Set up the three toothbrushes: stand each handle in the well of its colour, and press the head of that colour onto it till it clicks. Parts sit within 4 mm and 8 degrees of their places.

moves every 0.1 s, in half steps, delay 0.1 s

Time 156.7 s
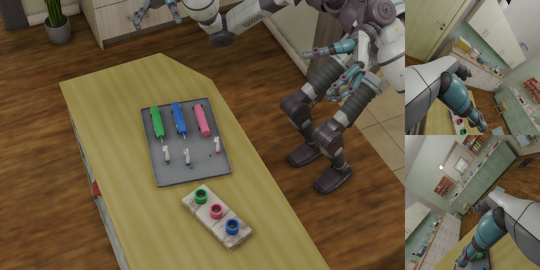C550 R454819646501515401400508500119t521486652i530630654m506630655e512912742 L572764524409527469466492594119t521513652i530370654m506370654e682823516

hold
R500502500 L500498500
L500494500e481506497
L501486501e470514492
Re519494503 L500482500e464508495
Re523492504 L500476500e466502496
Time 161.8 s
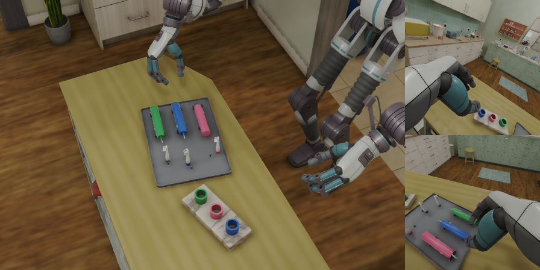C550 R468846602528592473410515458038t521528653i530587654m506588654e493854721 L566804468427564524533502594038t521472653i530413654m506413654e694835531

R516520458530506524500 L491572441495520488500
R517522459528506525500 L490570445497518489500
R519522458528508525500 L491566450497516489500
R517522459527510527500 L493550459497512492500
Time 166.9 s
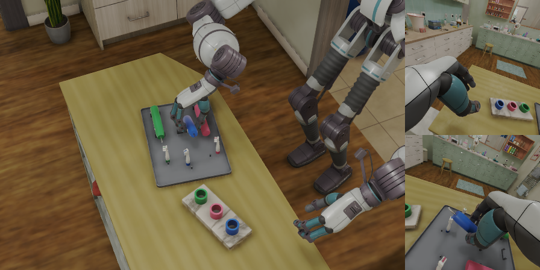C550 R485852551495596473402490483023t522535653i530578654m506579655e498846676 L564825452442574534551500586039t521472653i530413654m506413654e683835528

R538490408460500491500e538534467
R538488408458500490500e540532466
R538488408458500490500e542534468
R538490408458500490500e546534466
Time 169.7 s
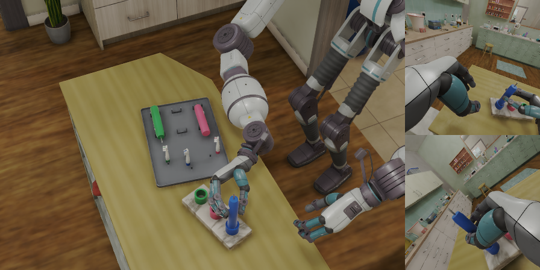C550 R515851474512528405401498487023t522535653i530578655m506579655e521841641 L564826452442574534551500586039t521472653i530413654m506413654e683836528

R500510500e493486499
R500512500e493486499
R500510500e493486499
R500512500e493488499
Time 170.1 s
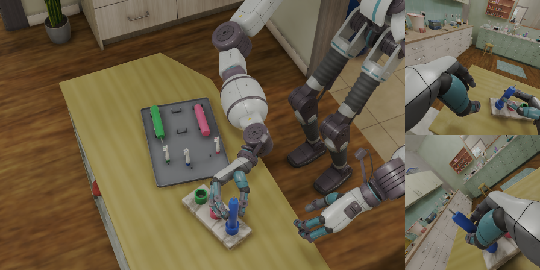C550 R515853474512528405401498487023t522535653i530578655m506579655e519839641 L564826452442574534551500586039t521472653i530413654m506413654e683836528

R500512500e496492499
R500510500
R500510500
R501510501
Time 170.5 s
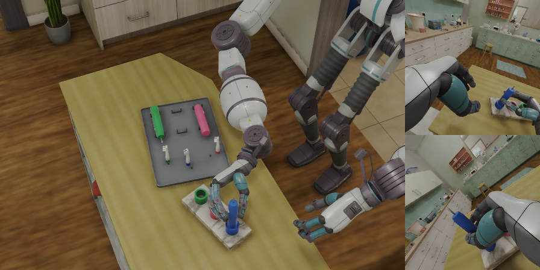C550 R515855474512528405401498487023t522535653i530578655m506579655e519838641 L564826452442574534551500586039t521472653i530413654m506413654e683836528

R501512501
R500510500
R500508500
hold
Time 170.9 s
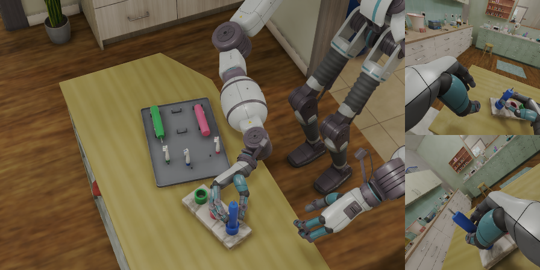C550 R515857474512528405401498487023t522535653i530578655m506579655e520839641 L564826452442574534551500586039t521472653i530413654m506413654e683836528

hold
Rt501509498i500495499m500495498
R500498503t500502500i500499500m500499500
R498496514t500499500i500501500m500501500
R496490526
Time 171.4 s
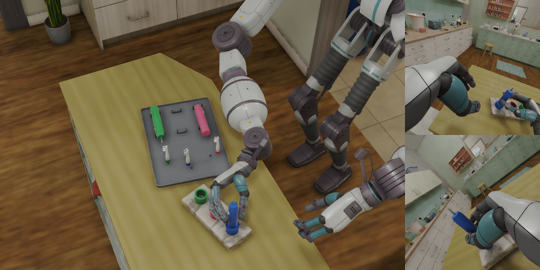C550 R515857474512528405401498487025t522534653i530579655m506579655e519840642 L564826452442574534551500586039t521472653i530413654m506413654e683836528

R494478543501500501500t500500499i500501500m500501500
R492458551504500501500t500500499i500501500m500501500e460504545
R491428537516500503500t500497500i500504500m500504500e459470525
R493408517526500507500t500494500i500508499m500507499e462428498
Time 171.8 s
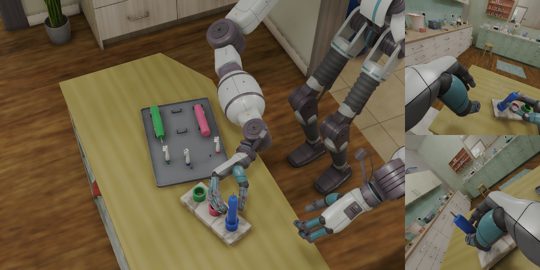C550 R514852483512531406401498487027t521533653i530580655m506581655e512839649 L564826452442574534551500586039t521472653i530413654m506413654e683836528

R485412516535500509500t500496501i500507500e460404491
R472442534539500510500t500498500e455410506
R457474558540502509500e452426524
R446496575540502509500e451440537
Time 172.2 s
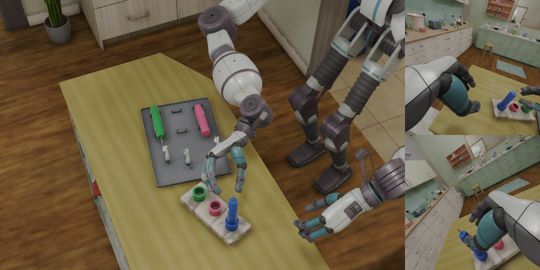C550 R510838488509553415401495487039t521528653i530588655m506587654e503822649 L564826452442574534551500586039t521472653i530413654m506413654e683836528

R443510583540502509500e453450544
R441516584542500510500e456452544
R441518584542500510500e460456542
R441516584542502510500e465456539
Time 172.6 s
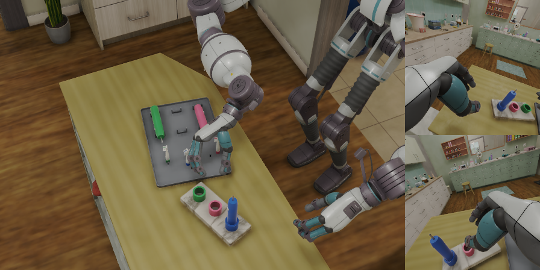C550 R498841506503574433401492486039t521528653i530588655m506587654e494813659 L564826452442574534551500586039t521472653i530413654m506413654e683836528

R441518584542502510500e471458536
R443518583542502510500e476460530
R443518583542502510500e478462531
R443520583542502510500e480464528
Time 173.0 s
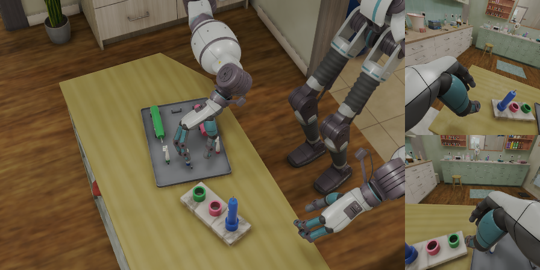C550 R487845524497590456402489485039t521528653i530588655m506587654e489805666 L564825452442574534551500586039t521472653i530413654m506413654e683836528

R440520583540502512500e482466527
R440522583542502510500e485468526
R441522581542502510500e487472523
R441520581542502510500e490472518
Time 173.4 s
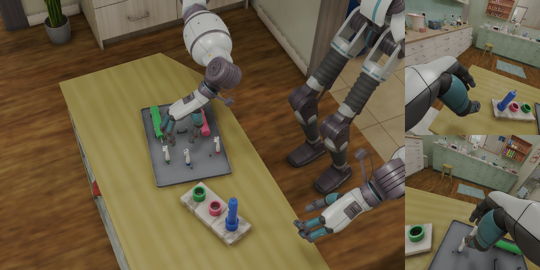C550 R475849542490598483402486482039t521528653i530588655m506587654e485799671 L564826452442574534551500586039t521472653i530413654m506413654e683836528

R443522583542502510500e490470518
R443522583539502510500e491462513
R443522583539502510500e492466515
R445524580539502510500e494478516
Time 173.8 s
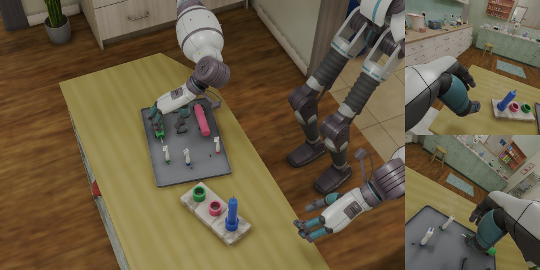C550 R462854561482598510403485480039t521528653i530588655m506587654e483792676 L564826452442574534551500586039t521472653i530413654m506413654e683836528

R459532573535502509500e495494512
R473542564529502507500e496506507
R493540542517502505500e498510509
R506530521
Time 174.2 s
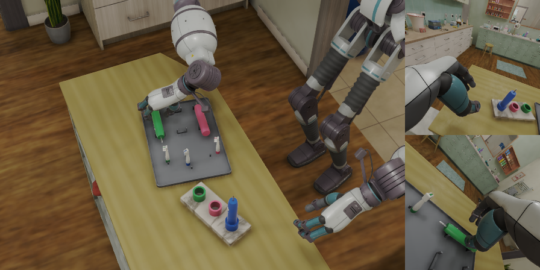C550 R455861576477592532404484477039t521528653i530588655m506587654e482792678 L564826452442574534551500586039t521472653i530413654m506413654e683836528

R510518506
hold
hold
hold
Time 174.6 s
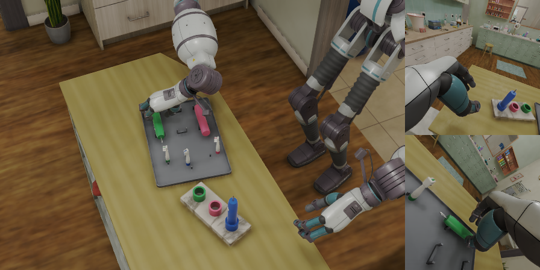C550 R456864577477592533404484477039t521528653i530588655m506587654e482793678 L564826452442574534551500586039t521472653i530413654m506413654e683835528

R497512500
R496526499501500499500
R493540499
R494542498
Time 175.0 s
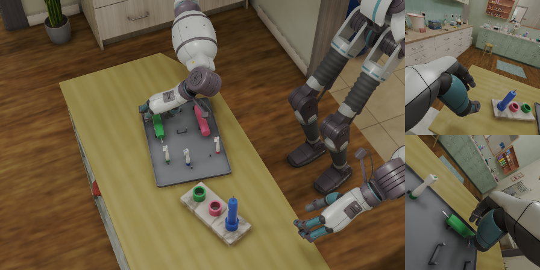C550 R455868577477592533404485477039t521528653i530588655m506587654e482796678 L564826452442574534551500586039t521472653i530413654m506413654e683835528

R494540498
R496530499e502510494
R497516500
hold
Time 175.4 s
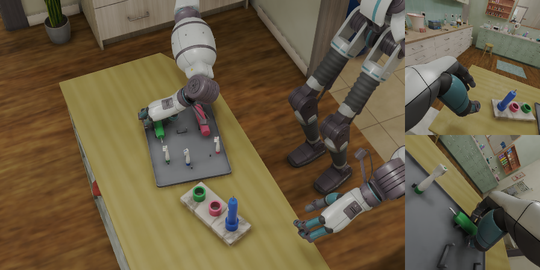C550 R454874577477591533404484477039t521528653i530588655m506587654e483799677 L564826452442574534551500586039t521472653i530413654m506413654e683836528

R500500500
Rt500502500i500498500m500499500
Rt500505500i500494500m500496500
hold
Rt500504500i500494500m500496500
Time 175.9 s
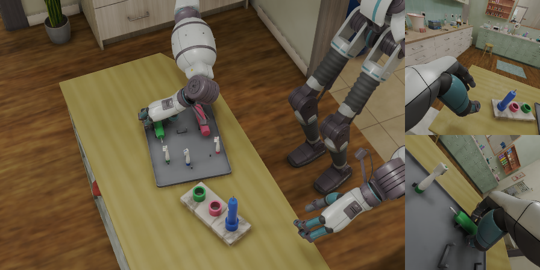C550 R454874577477592533404484477033t521531653i530584655m506585654e483799677 L564826452442574534551500586039t521472653i530413654m506413654e683836528

Rt500503500i500494500m500496500
Rt500503500i500494500m500496500
Rt500499500i500499499m500496500
Rm500495500
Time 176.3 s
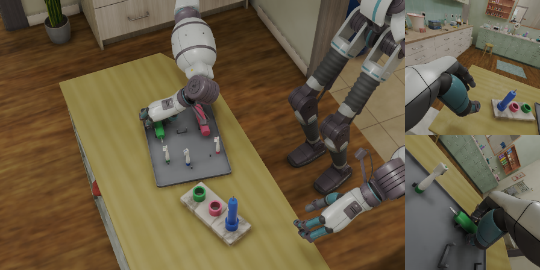C550 R454874577477592533404484477025t521534653i530579655m506581654e483799677 L564826452442574534551500586039t521472653i530413654m506413654e683836528

Rt500503500i499496499m499500500
Rt501510498i499491499m500499499
Rt501515496i499488497m500498498
Rt501516496m500496498
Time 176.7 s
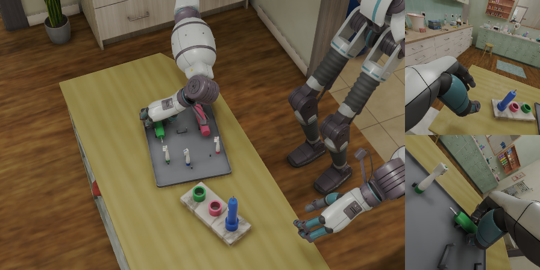C550 R454874577477592533404484477024t521534653i530578655m506580654e483799677 L564826452442574534551500586039t521472653i530413654m506413654e683836528

R500498500i500488496m500495498
R500486500
R500470500
R500446500494498498500
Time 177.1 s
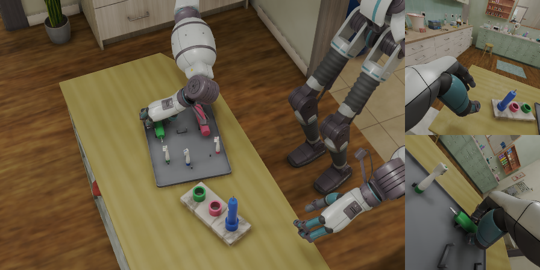C550 R454873577477592533404484477023t521535653i530577655m506579654e483798677 L564826452442574534551500586039t521472653i530413654m506413654e683836528

R499424501488496495500e485464535
R500402500480494490500e480456549
R504396496474492485500e481460555
R507404483468492482500e483472555
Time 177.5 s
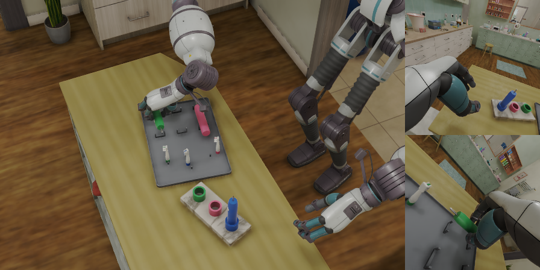C550 R455857576481595523404487476023t521535653i530577655m506579654e479790686 L564826452442574534551500586039t521472653i530413654m506413654e683836528

R512424471466492481500e488486543
R519448458466490481500e492504530
R522466448466490481500e495516517
R525482442466490481500e498526509
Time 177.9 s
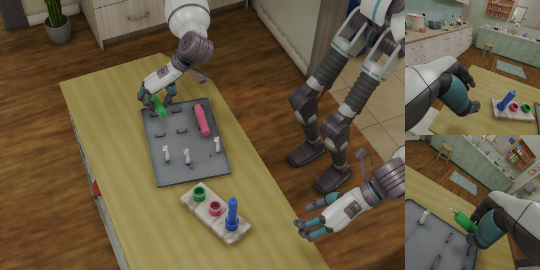C550 R458843569493600499404493472023t521535653i530577655m506579654e477790693 L564826452442574534551500586039t521472653i530413654m506413654e683836528

R525486439465490479500e499530507
R528492439465490479500e500534503
R526490438463490481500e500536506
R527492436465490482500e502540504
